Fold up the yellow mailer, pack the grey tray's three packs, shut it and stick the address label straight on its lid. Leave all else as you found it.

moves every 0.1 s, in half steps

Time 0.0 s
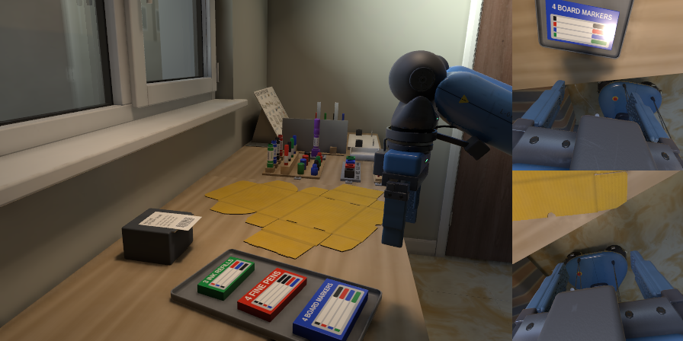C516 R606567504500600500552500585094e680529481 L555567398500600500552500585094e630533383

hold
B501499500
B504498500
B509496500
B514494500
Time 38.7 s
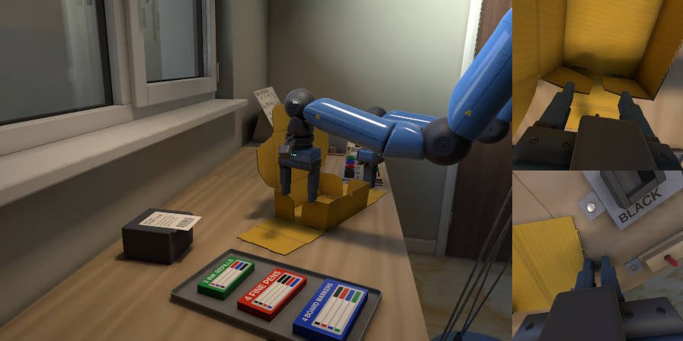C516 R594605571498600498565502576014e666547535 L526586492503600505578501437067e594542452

R489488493471500525500
R487480491462500533500
R481470486462500541500
R476464480465498546500
R467464471472496541500
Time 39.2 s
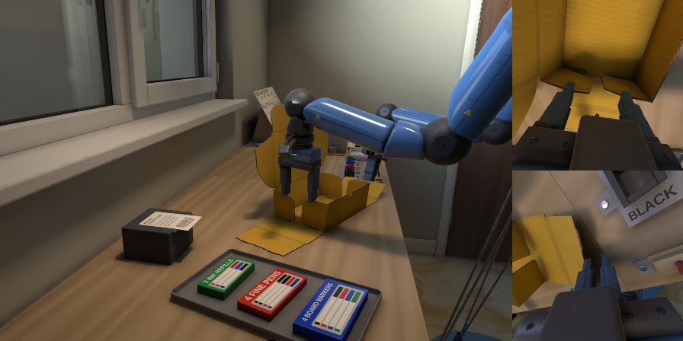C516 R592598569468590469557544569014e672548536 L526586492502600505578501437067e594542452

R461470465481498533500
R462482462491498520500
R466488465498498508509
R465470467509500504500 L503526498
R462454462520502502524
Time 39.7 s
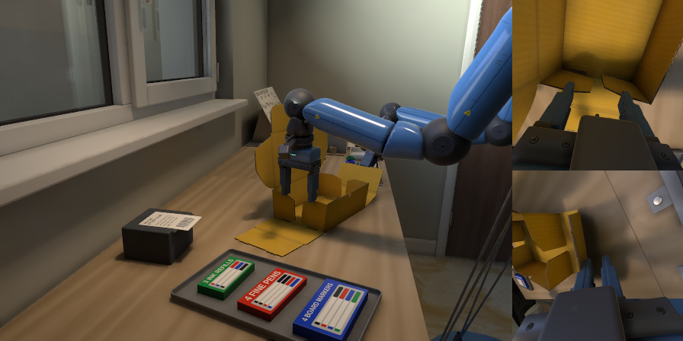C516 R584591560455582464548556567021e674549533 L526586492503600506578501437067e594542452

R454452453525504498500
R446462444526504496518
R445470443527506490500
R445482443529506482515
R445496443525506475500
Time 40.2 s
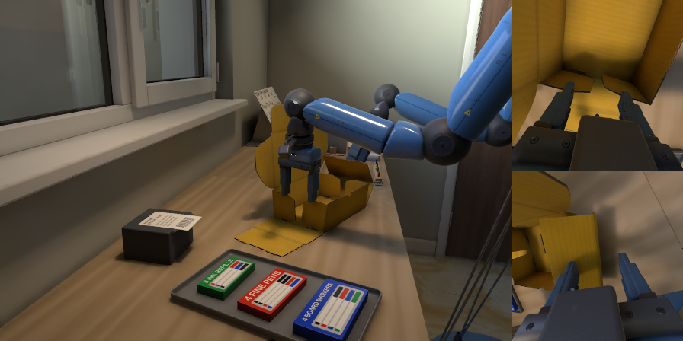C516 R572580546461591488555534577067e668548531 L526586492503600506578501437067e594541452

R448510443520508468500
R460522455518508461500
R472530470517506459500
R483538485513504464500
R488544496512504471500
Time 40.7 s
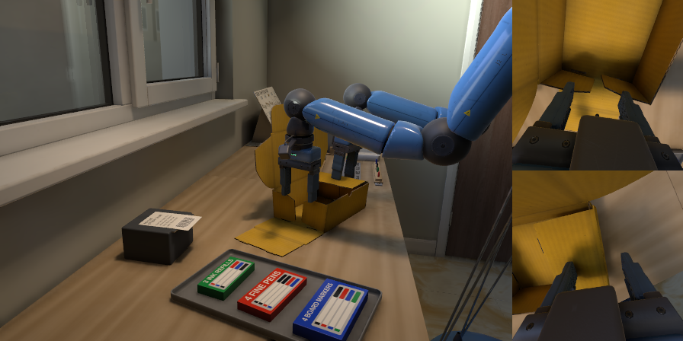C516 R563586534493600506565500576068e645541528 L526586492503600506578501437067e594541452

R478550514519502486500
R468556527526502500500
R474554530525502510500
R487546525522500517460
R489530516517500520460
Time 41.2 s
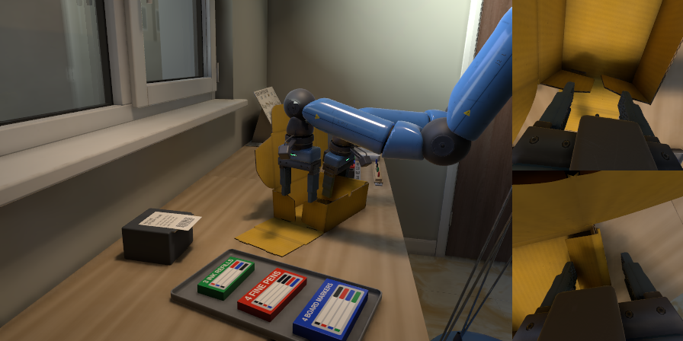C516 R558599540493596526567485573068e642539525 L526586492503600506578501437067e594541452

R486516511513500520460
R487506513511498521500
R491500515509496522500
R493496516508496521460
R497496514506498517466
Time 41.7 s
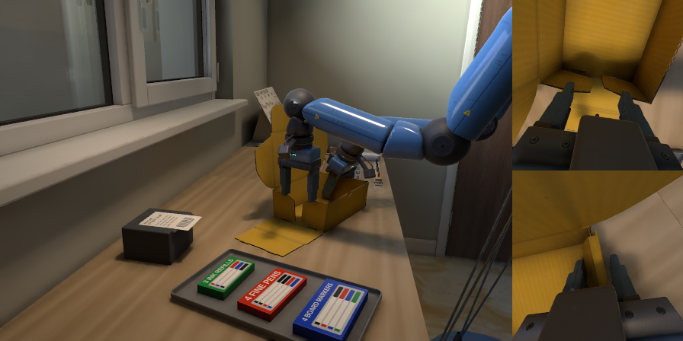C516 R556600542475591534567492573037e651543525 L526586492503600506578501437067e593541452

R507498512504498510500
R513502501500498504500
R511502503
hold
hold
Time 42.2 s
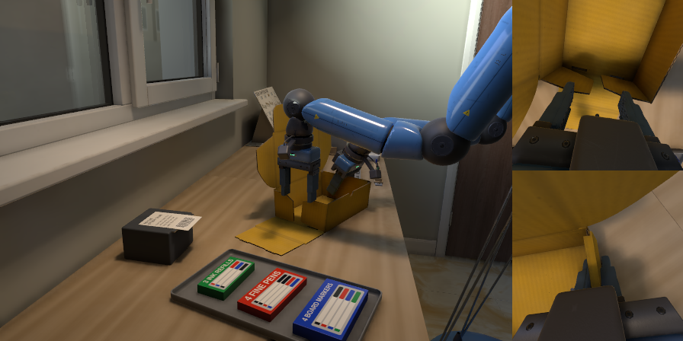C516 R558599543467588533566497575013e657546525 L526586492503600506578501437067e593541452

hold
R499514503 L505528497499500498493
R497526502
R496534500 L505530497
R498546501503502498510
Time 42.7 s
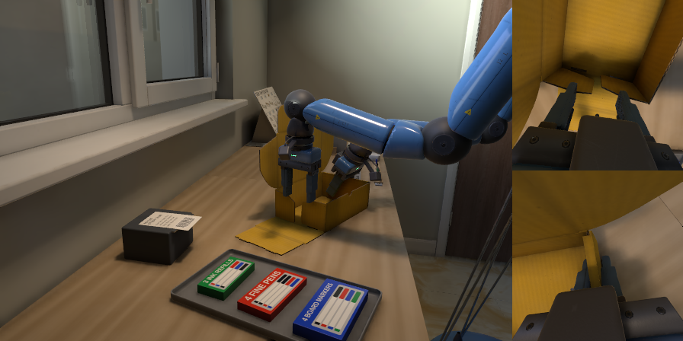C516 R558601543465588533566498575015e657545525 L527586492503600506578501437060e593541452

R499546503504502495507
hold
hold
R499538503
hold
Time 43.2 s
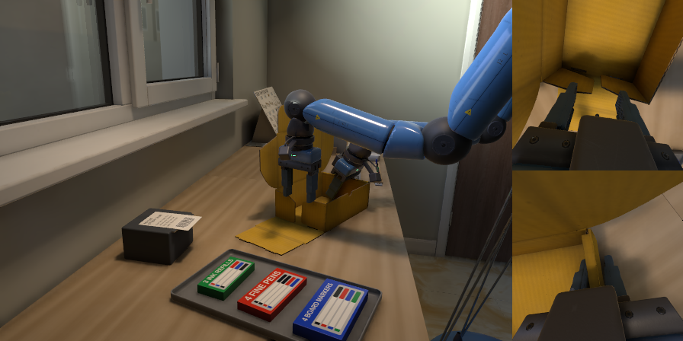C516 R558602543467589532566497575022e656545525 L527586492503600506578501437059e593541452

hold
R496538505
R495538503506502501488
R494526502503500505500
R494514502502498506500
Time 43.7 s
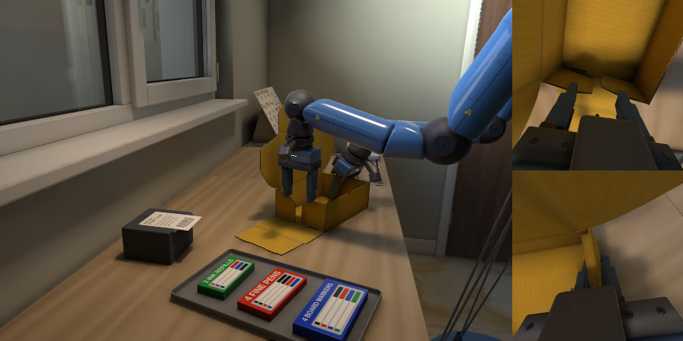C516 R558602542467589530566499575014e656545525 L527587492503600506578501437059e593541452

R494512502502496506500
hold
hold
L497484481499484503495
L490450461502464506484
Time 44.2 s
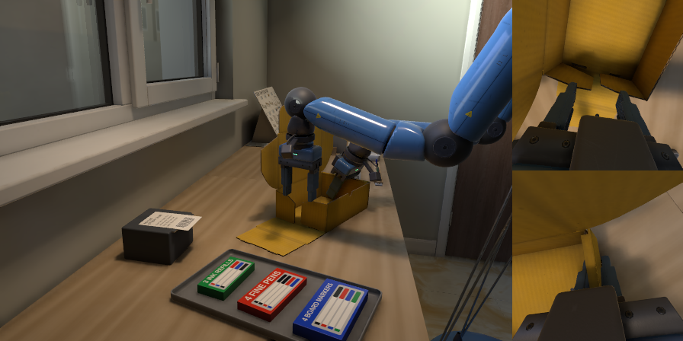C516 R558602542466590529565500576014e657546526 L527585490503600506581501441060e594542451

L471456450498436501500
L457488442493412493471
L447506439493400493500
L446510437493398497481
L449510438494400499500
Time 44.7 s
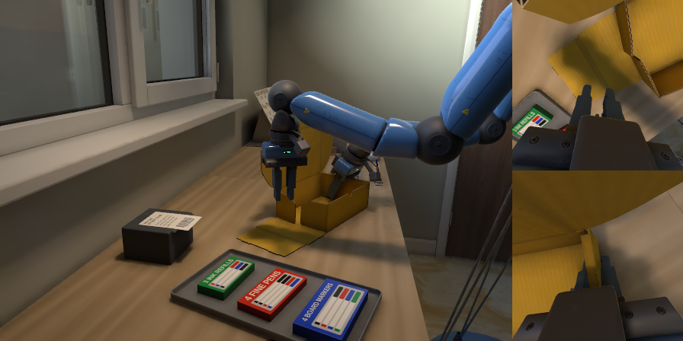C516 R557602542466590529565500576014e657546526 L514581472501600502596498527021e588540448

L447514439496402500494
L443538439494416502500
L438564442496434500500
L442588454498462501500
L451594467
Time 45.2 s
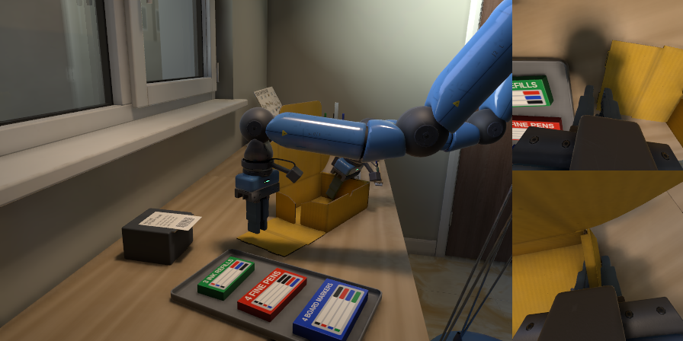C516 R557602542466590529565500576014e657546526 L500594458500600500565500576014e578535444

L472562482
L491522496
hold
hold
hold
hold
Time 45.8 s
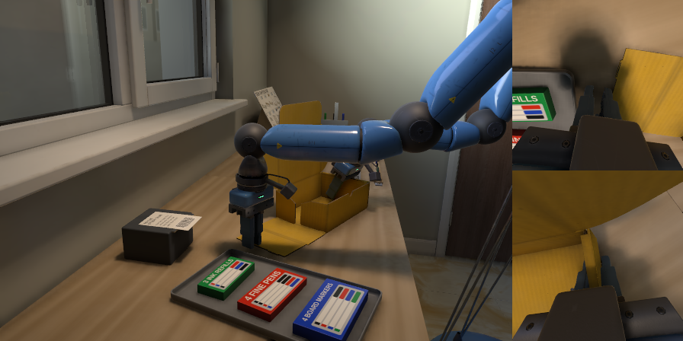C516 R557602542466590529565500576014e657546526 L497601456500600500565500576014e575533443

L501520502
L505534504
L507526507
L506508510
L510506512
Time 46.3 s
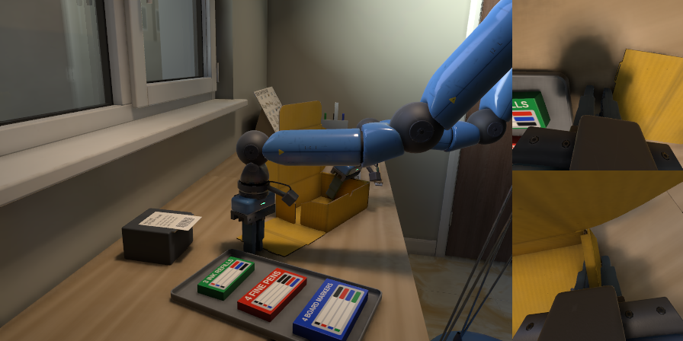C516 R557602542466590529565500576014e657546526 L498605457499600500565501576014e576533443

L510504512502500496500
L509500511508500490500
L508494509516500485500
L508488509529500475500
L509482514538500467500
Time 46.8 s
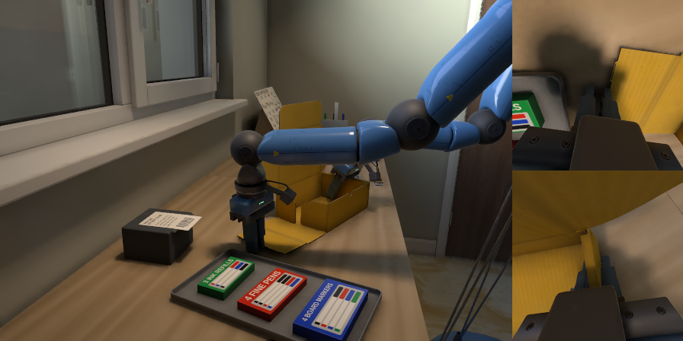C516 R558602542466590529565500576014e657546526 L499604458509599511564485576013e571530442

L512472519545502467500
L518464524550502471500
L527464532547502477500
L533472541538502485500
L536484541521502492500
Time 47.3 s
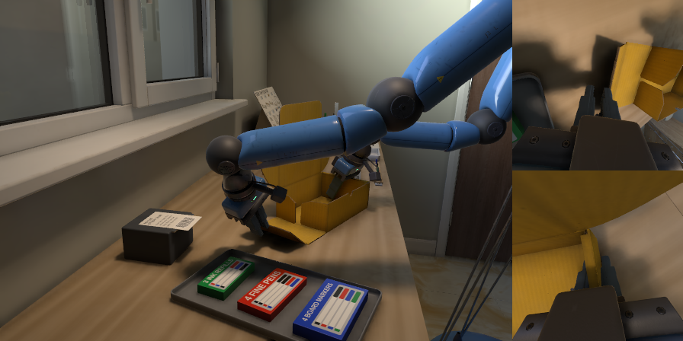C516 R558602543466590529565500576014e657546526 L503594463530583548557445561013e561521435

L534494540508502497511
L525480536503502508500
L524464534500500514500
L531458542498498520526
L541462554498498523500
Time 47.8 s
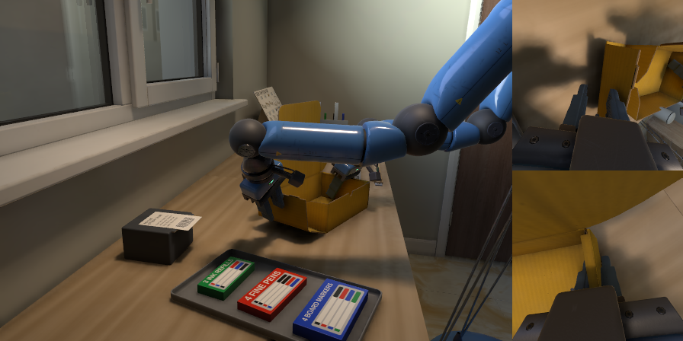C516 R558602542466590529565500576014e657546526 L511586473522585548562449560038e577535438

L546466558492496524516
L547474560484494524500
L550486561476492522515
L550502561470492519500
L545516552464494513500
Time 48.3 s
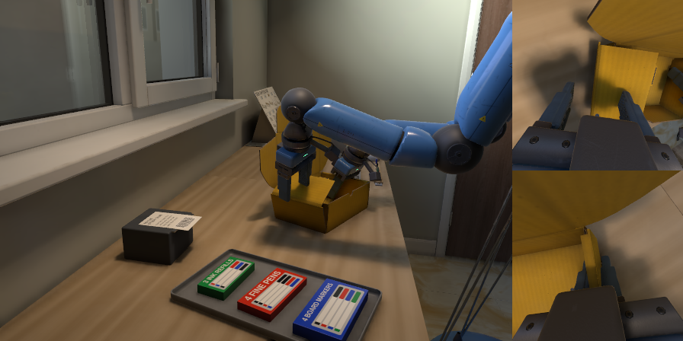C516 R558602542466590529565500576014e657546526 L524580489501595533567475570068e597544445

L533524538459494509500
L521532522459494509500
L510540512463496509500
L497548514474498512500
L476554522488498519500
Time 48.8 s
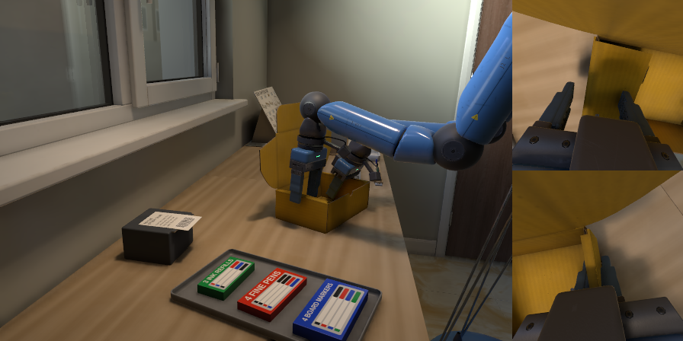C516 R558602542466590529565500576014e657546526 L530589495490600499564507576068e601544452

L464554522502498525500
L468548513510498527500
L478538507515500524460
L485524507517500520460
L485510507520500516460
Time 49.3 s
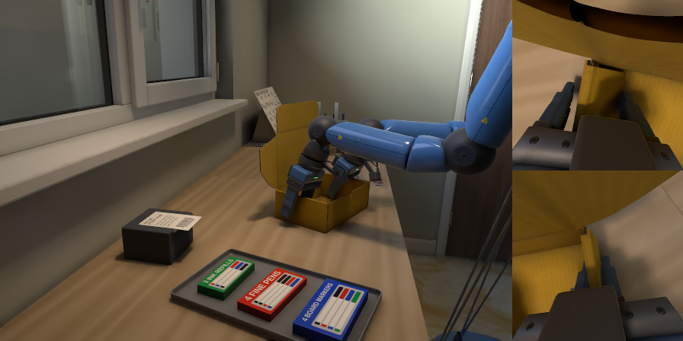C516 R558602542466590529565500576014e657546526 L523600499469595507561514578068e606546449

L484500508520502513500
L482496505519504512460
L484494501518504510490
L489496497515502509490
L496498490509500506490
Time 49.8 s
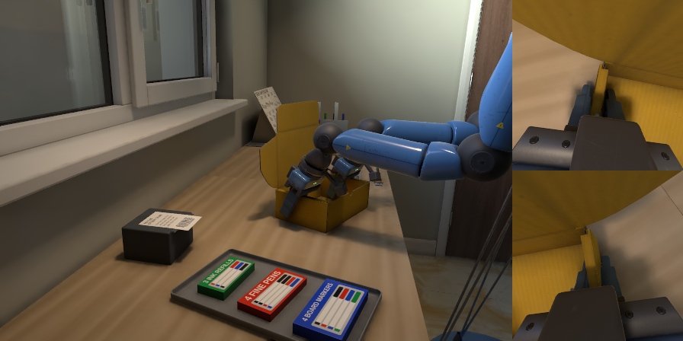C516 R557602542466589528564500576014e657546526 L520599499462589525563505578028e611548444

L501502487502500503481
L502502492
L498502494
hold
hold
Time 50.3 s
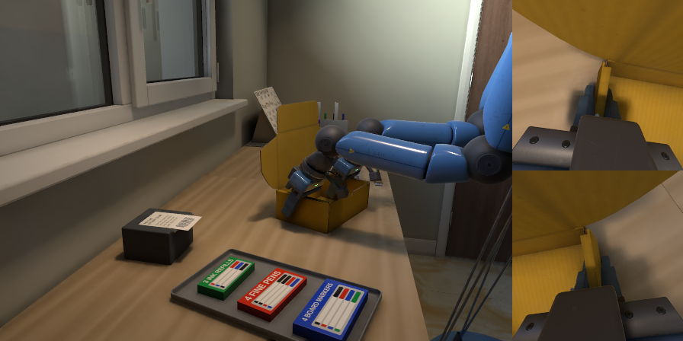C516 R557602542465589528564500577014e657546526 L520599498462588528563503578014e612548443

hold
L500514500
R499514503505504504500 L502526499
R502522503509506499500 L502538499
R504530502512508497510 L502550499497498499510
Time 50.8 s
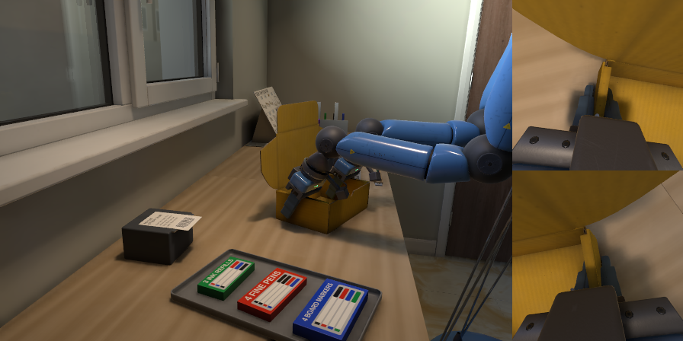C516 R557602542466589528564500577014e656545526 L520599498461588528563504577015e612548443

R504534502511508498508 L502550499494498499507
L502544499494500499500
hold
hold
hold
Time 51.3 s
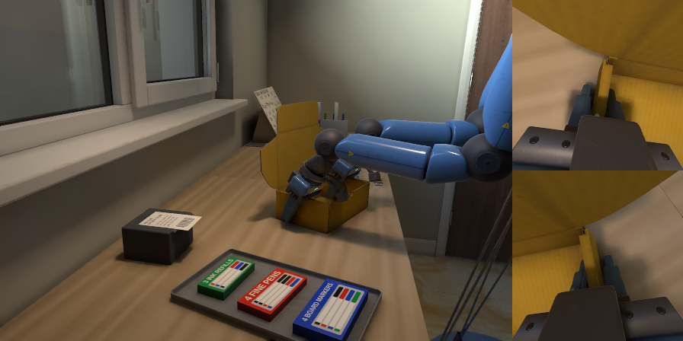C516 R558602542468590530565498576022e655545526 L521602497462589526563504577022e611548443

hold
L499536503
R500530500508504502488 L499538503502500503503
R500522500504502507500 L500526504507502500500
R499514498501500509500 L502514506511504498500
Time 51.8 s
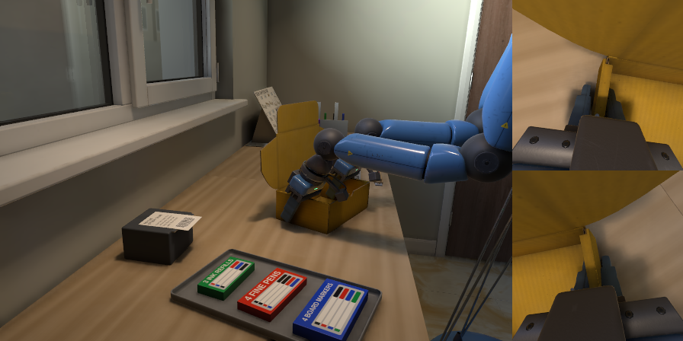C516 R557602542467590529565499576014e656545526 L521602498464590527564503577022e611548443

R500512500 L498512504
R500512500506500506496
R500512500506500506505
hold
hold
R500512500505500504500 L498514501503500501500
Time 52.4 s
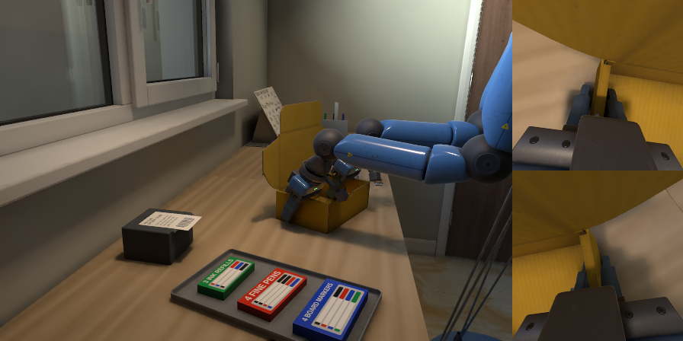C516 R557602542466590528565501576014e657546526 L521602498465589529565501576025e612548443

hold
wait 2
L498464501
L498414501
L496384500501504502500
L496386493497512499512
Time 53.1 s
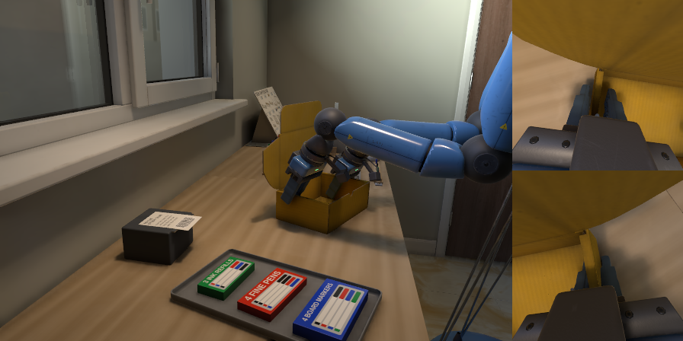C516 R557602542466590529565500576014e657546526 L521586498465589530565500576025e611548443

L490412476488536500500
L484444460478560499524
L482472452476570499500
L482492450476572499522
L482504450474572500500
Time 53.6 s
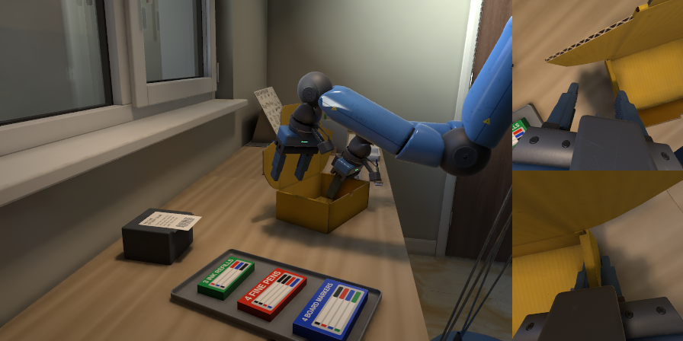C516 R557602542466590529565500576014e657546526 L518572489478593529592509539056e599545445

L482506450474572500511
L484508449473572498500
L485508446474572500512
L487508438475570506500
L491508425476566510505
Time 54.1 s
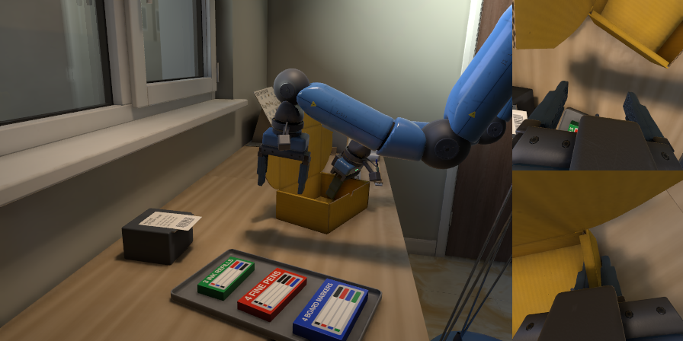C516 R557602542466590528565500576014e657546526 L514574474494599515595511469084e590541444

L502506406480550513500
L513504390484532512500
L524504384490512506500
L529504385494498502500
L530504386496492505500
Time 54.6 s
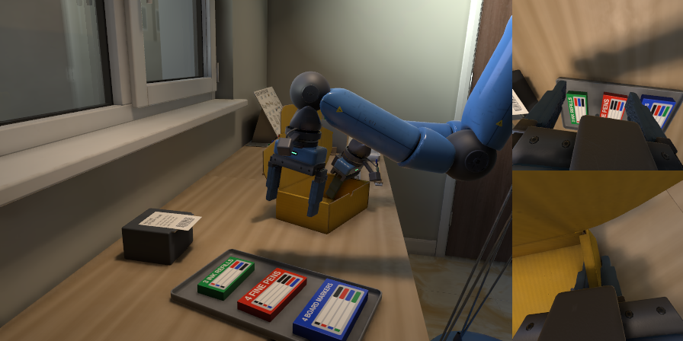C516 R557602542466590528565500576014e657546526 L517575446488599503579511439089e599545436

L532504385495490508500
L532502385494490506500
L532502385494490502500
L530506386494490499500
L529516392494492494500
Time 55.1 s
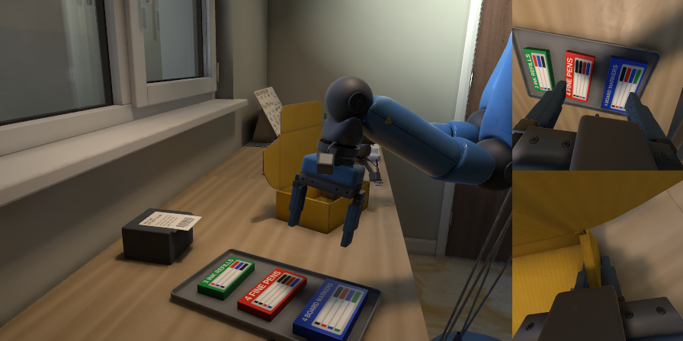C516 R557602542466590528565500576014e657546526 L527575411484599497584512447089e608548430

L520546416499494484500
L512572448504496476500
L506554475504498483500
L500518493501498494500
hold
